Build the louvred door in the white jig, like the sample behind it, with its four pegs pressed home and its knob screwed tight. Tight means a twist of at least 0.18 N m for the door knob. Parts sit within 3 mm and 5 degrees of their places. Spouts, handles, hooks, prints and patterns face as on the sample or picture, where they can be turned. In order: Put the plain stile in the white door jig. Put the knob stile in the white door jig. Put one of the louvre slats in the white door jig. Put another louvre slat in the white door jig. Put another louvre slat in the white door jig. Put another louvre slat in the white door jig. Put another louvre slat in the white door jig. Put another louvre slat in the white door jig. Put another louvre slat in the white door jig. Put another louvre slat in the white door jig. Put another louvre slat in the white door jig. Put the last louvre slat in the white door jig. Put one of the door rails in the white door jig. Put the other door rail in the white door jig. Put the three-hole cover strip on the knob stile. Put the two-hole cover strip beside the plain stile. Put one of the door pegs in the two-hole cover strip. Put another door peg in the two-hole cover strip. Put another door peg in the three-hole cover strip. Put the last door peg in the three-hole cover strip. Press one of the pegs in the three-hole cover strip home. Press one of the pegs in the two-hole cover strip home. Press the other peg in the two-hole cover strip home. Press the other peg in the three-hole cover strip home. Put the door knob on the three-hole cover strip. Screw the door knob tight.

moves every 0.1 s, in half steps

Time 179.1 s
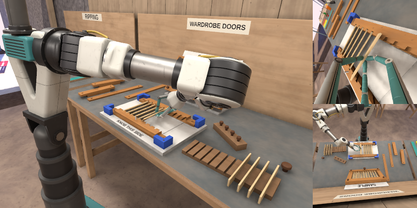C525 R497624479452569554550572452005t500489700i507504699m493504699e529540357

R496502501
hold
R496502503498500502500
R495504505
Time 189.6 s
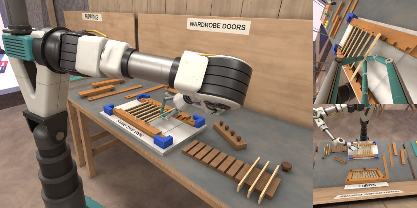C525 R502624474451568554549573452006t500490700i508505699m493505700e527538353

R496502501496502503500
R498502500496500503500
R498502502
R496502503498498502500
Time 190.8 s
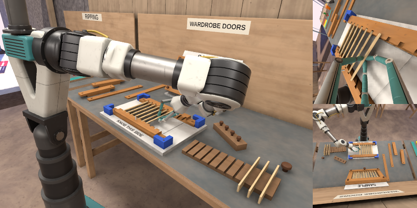C525 R499629477450568553547573451006t500490700i508505699m493505700e529541358

R489508508
R493504504
R494502501
hold
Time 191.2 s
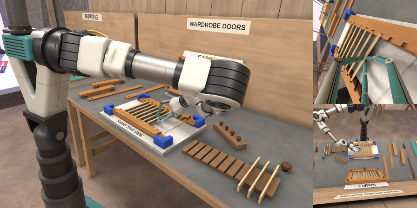C525 R498630478450568553547573451006t500490700i508505699m493505700e529542359

hold
hold
Rt500501500i500499500m500499500
R498496500t500501500i500500501m501500500
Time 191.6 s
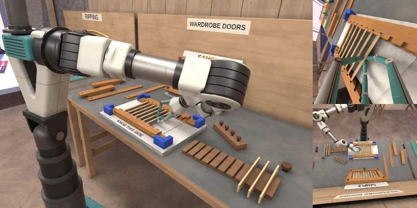C525 R498630478450568553547573451007t500489700i508505700m492505700e529542359

R501490496t500499500i501500500m499500500
R506482491t500499500i501501500m498501500
R514462481t500498499i502501499
R524444470498500498500t500497500i503501500m497501500
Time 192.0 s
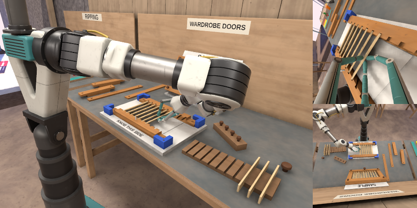C525 R499628477450568553547573450010t500488700i509506700m491506700e529541358

R541436451493500495500t500495500i506502500m494502500
R557442429487498488500t500496500
R573458407482498483500
R585476390477498480500
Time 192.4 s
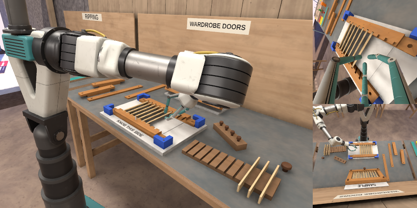C525 R510619465454575548552566446022t500483700i515508700m485508700e525536349

R592486383475498479500
R597492378475498477500
R595492378475498477500
R597494378475498477500e470500455
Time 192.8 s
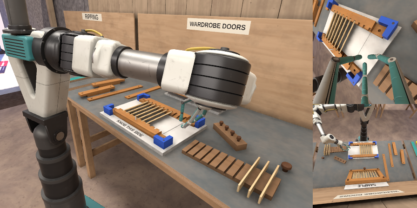C525 R525619447463584538559553440022t500483700i515508700m485508700e519532339

R595494378475496477500e471504461
R595494378475496477500e475508468
R595494378475498477500
R593494378475498477500
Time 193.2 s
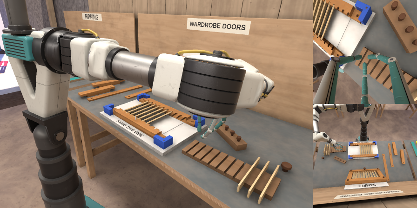C525 R542619427474593526566537435022t500483700i515508700m485508700e514533333

R595496378475498477500
R596496380474496475500
R596496380474498475500
R594496380474498475500e487496486
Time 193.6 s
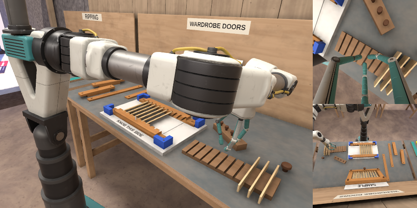C525 R561619404488599511571516431022t500483700i515508700m485508700e511531330

R589500386477498476500e492498491
R578506396479498480500e495498495
R556522425485498485500
R533534454490498490500
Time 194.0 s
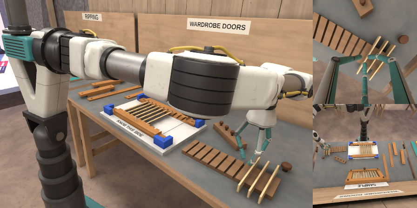C525 R574622388498600501573502431022t500483700i515508700m485508700e510530328

R514528481
hold
R498504498
hold
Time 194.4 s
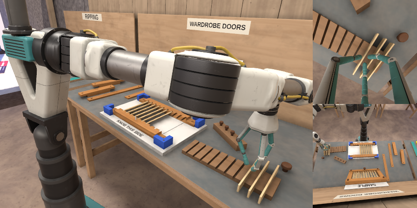C525 R576625386500600499573500432022t500483700i515508700m485508700e510530328

hold
hold
R498510500
R498524500
R498534500
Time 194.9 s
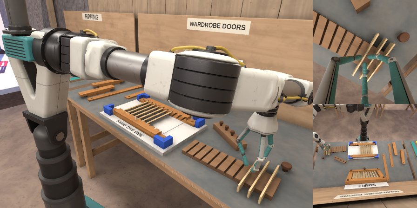C525 R576627386500600499573500432022t500483700i515508700m485508700e511530329

R498536500502502500500
R498526500
hold
hold
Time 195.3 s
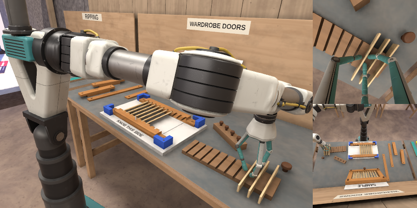C525 R576632386500600500572500431022t500483700i515508700m485508700e511531330

R496498501
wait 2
Rt500503500i497499500m503498500
hold
Rt500503500i497498500m503498500
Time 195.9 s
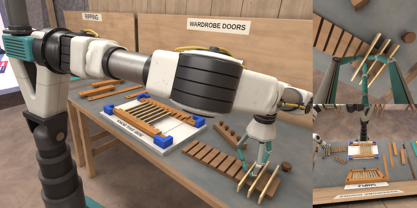C525 R576632386500600500572500431016t500485700i512507700m487507700e511531330

Rt500503500i497498500m504498500
Rt500504500i497498500m504498500
Rt500504500i496498500m504498500
Rt500504500
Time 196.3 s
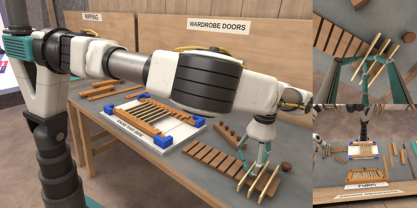C525 R576632386500600500572500431009t500489700i509506700m491506700e511531330

Rt500505499m504497499
Rt500506498i498497499m503497498
Rt500506498i497496498m503496498
Ri497495498m502496498
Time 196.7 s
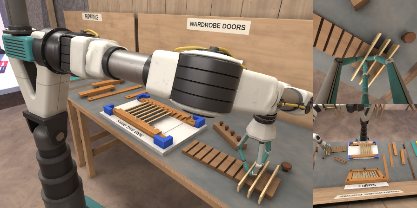C525 R576632386500600500572500431006t500490700i508505700m493505700e511531330

Rt500506498i497494498m501495499
hold
hold
R496472499
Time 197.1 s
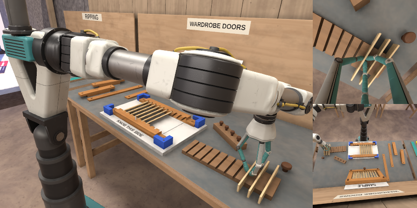C525 R576632386500600500572500431006t500490700i507505699m492505700e511531330

R494444501e492502491
R484412513502500502500e487502486
R472398532506500507500
R446418564513500514500
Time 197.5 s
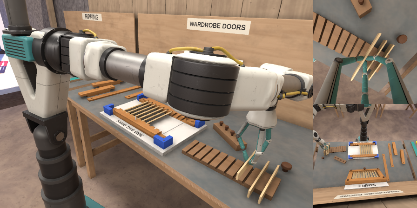C525 R573619389498600502572503431006t500490700i507505699m492505700e509530328

R421450594521502520500
R403480614524502526500
R395494624526502527500e518512519
R394500628527502529500e521516520
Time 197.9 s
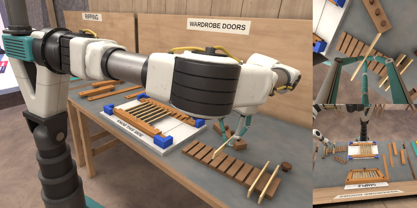C525 R560615405487598513571518431006t500490700i507505699m492505700e511531329

R394502630528502529500
R394502628528504529500
R392504629528504527500
R392504629528504527500
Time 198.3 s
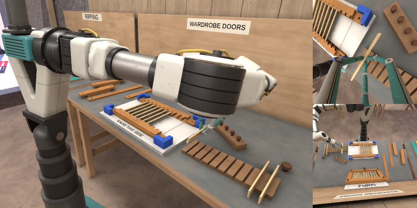C525 R539616430471591529564541435006t500490700i507505699m492505700e514533333

R390506629530504526500
R392506627530504528500
R392506627530504528500
R393508624530502526500
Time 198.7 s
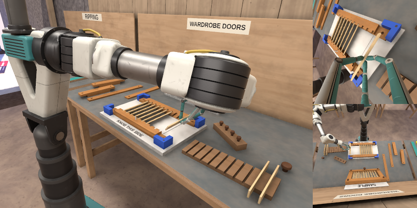C525 R521617452458580543555561442006t500490700i507505699m492505700e519534339

R400512619528502525500
R421524592522502518500
R446532562515504513500
R470528531
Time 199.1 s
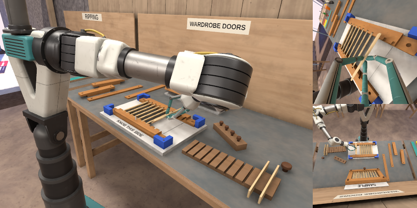C525 R508620467450569552547572449006t500490700i507505699m492505700e524536347

hold
hold
hold
hold
R498500500504498497500
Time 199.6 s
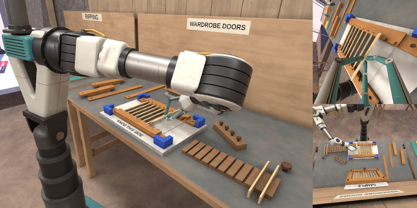C525 R507621468450568553546573450006t500490700i507505699m492505700e525537349

R498504500505498495500
R498508500505498495500
R498508500505498495500
R496506499
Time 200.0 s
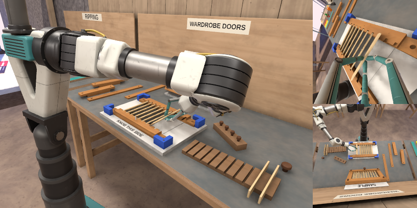C525 R508623468451568555549573453006t500490700i507505699m492505700e525537349

R493504497502500500500
R493502497498500502500
R495502497
R498502498496500503500
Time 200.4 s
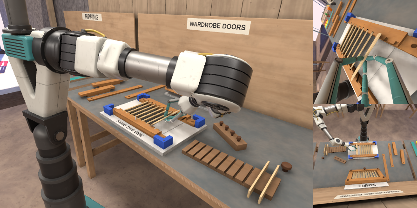C525 R507624468451568554548573452006t500490700i507505699m492505700e525537349

R498504500496500503500
R496502503496500503500
R497502505
R495504505
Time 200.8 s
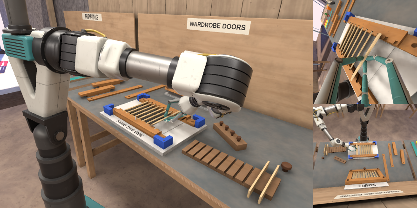C525 R507625468450568553547573451006t500490700i507505699m492505700e525538350

R491506508
R488510511
R486512513
R484516513
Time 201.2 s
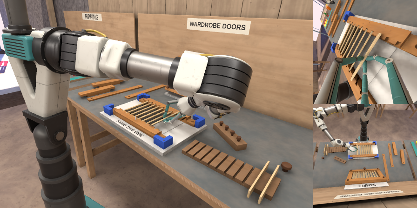C525 R506627470450568553547573451006t500490700i507505699m492505700e526538352

R482516514
R484516513
R486512511
R489508508
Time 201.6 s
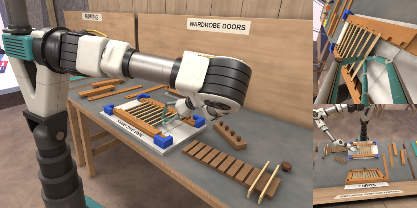C525 R504630472450568553547573451006t500490700i507505699m492505700e527539354

R491504506
hold
hold
hold
Rt500501500i500499500m500499500
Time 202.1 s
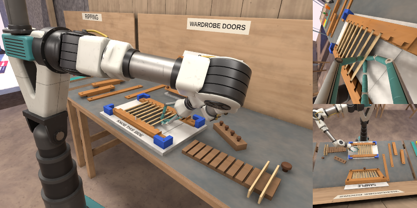C525 R503630473450568553547573451006t500490700i507505699m492505700e528540355

R498496498i500499500m500499500
R503492493t500499500i501500500m499500500
R508482488i501500500m499500500
R514462481t500498500i502501500m498501500
R523442471498500500500t500498500i503501500m497501500
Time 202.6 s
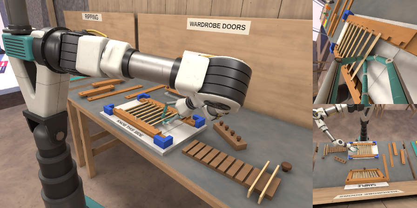C525 R505628471450568553547573451010t500488700i509506700m491506700e527539353

R541436451493498495500t500495500i506503500m494503500
R559442429487498488500t500496499i506502499m494502499
R576460404482498483500i504502500m497502500e466484444
R587476390477498480500i501500500
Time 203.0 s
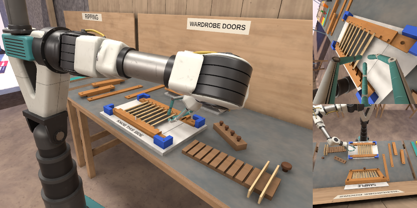C525 R513620461453573549551568448022t500483700i515509699m485509699e523535345

R594486382475498479500
R598490380475498477500e470492455
R597492378475498477500e473498461
R597492378474498475500
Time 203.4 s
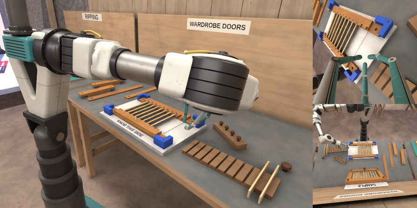C525 R530619441462584539559554440021t500483700i515508699m485509700e517534337

R597494378472496475500
R595496378472496475500
R596494380475498477500
R595494378475498477500
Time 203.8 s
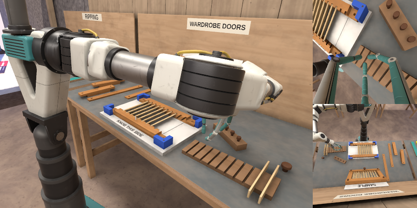C525 R545619423472592527566539435021t500483700i515508699m485509700e513533332

R595494378474498475500
R595496378474498475500e489500488
R596496380474498475500
R596496382474498475500
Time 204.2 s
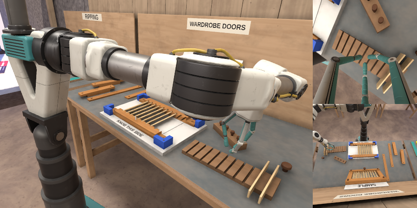C525 R565619401487598513571518432021t500483700i515508699m485509700e511532329

R591500385477498476500
R581508397479498478500
R556522425485498485500
R534534456490498490500
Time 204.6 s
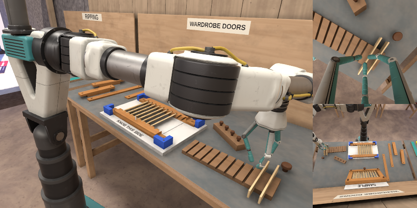C525 R579621383498600501573502431021t500483700i515508699m485509700e510530328

R512528481
R503516493
hold
hold
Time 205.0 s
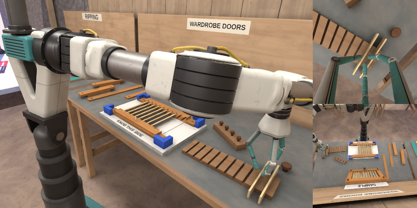C525 R582625380500600499573499432021t500483700i515508699m485509700e511530329

hold
hold
R498510500
R498524500
R498536502
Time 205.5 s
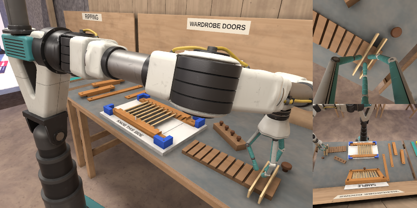C525 R582627380500600499573499432021t500483700i515508699m485509700e511530329

R498536502
R498526500502502500500
R496512501
hold
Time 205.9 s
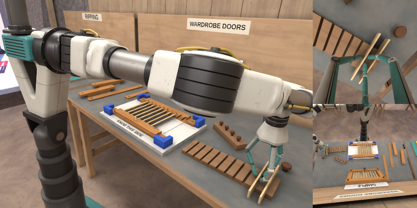C525 R582631381500600499573499431021t500483700i515508699m485509700e512531330

hold
hold
Rt500502501i498499501m503498501
hold
Rt500503501i497499501m503498500
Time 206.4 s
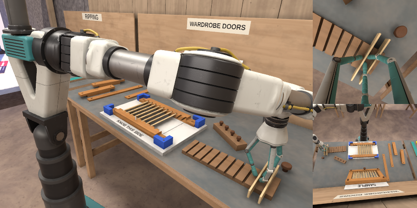C525 R582632381500600500572499431017t500485700i513508700m488507701e512531330

Rt500504500i496498500m505497499
Rt500505499i496497499
Rt500505499i496497499
Rt500504499m502498499
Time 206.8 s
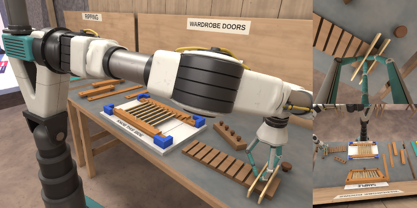C525 R582632381500600500573499431009t500489700i509505700m492506700e512531330

Rt500506499i497498499m502497499
Rt500506498i496497499m503496499
Rt500506498i496496498m503495498
Ri496495498m503494498
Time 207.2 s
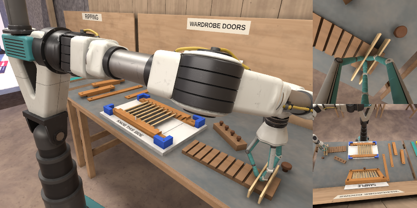C525 R582632381500600500573499431006t500490700i507505700m492505700e512531330

Ri497495498
Ri498494499
hold
R498484500e500508500
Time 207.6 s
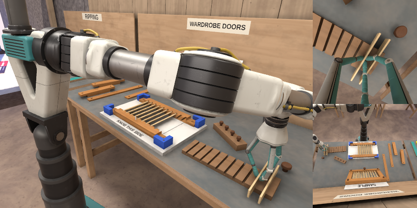C525 R582632381500600500573499431006t500489700i507504700m493504699e512531330

R498460500
R491430508502500502500
R480402521505500503500
R457404548510500510500
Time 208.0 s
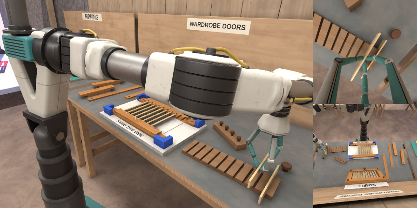C525 R581623382500600501572501431006t500489700i507504700m493504699e510531329

R431432580516500517500e500502500
R410466607521502522500e510510510
R399488621524502526500e513510514
R393498626526502527500e513510514
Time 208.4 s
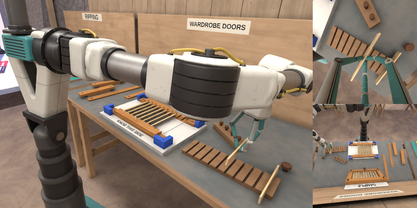C525 R566615400488599512571517432006t500489700i507504700m493504699e510531329

R392502627526502527500e515512515
R392504629528502529500
R392502629528502529500
R390504629528502529500
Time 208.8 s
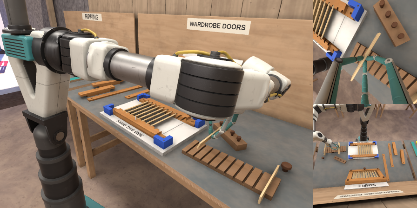C525 R550616419475594525567535434006t500489700i507504700m493504699e513533331

R390506627528504527500
R390506629528504527500
R390504627528504527500
R392506627528502527500
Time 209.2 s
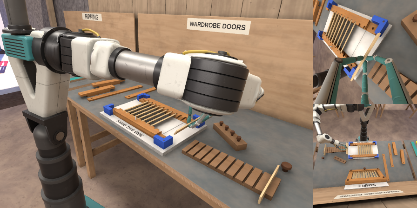C525 R529617443460582540558557441006t500489700i507504700m493504699e517533337

R393508624528502525500
R408516607525502521500
R432528577520502516500
R458532545
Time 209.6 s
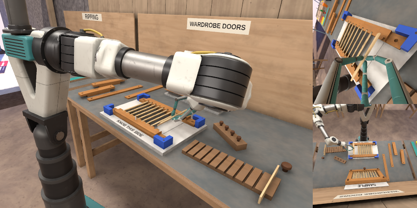C525 R514619461451572550550570448006t500489700i507504700m493504699e522535344

hold
R489508508502502502500
hold
hold
R498498498
